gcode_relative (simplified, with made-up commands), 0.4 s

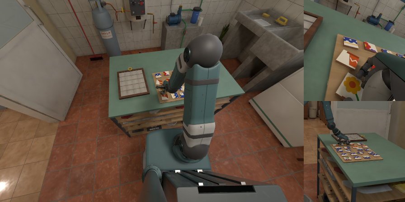R 532 76 12, 8 27 -96, 97 -26 0, 29, tips 16 16 108, 16 77 108, 6 44 71. Base. Camera 7 172 723, 50 -1 -87, -2 -100 0

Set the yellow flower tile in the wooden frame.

G91 G1 X-0.1 Y1.0 Z4.9 A0.0 B0.0 C0.0 S13.8
M100 (index) 0.1 -1.0 -0.6
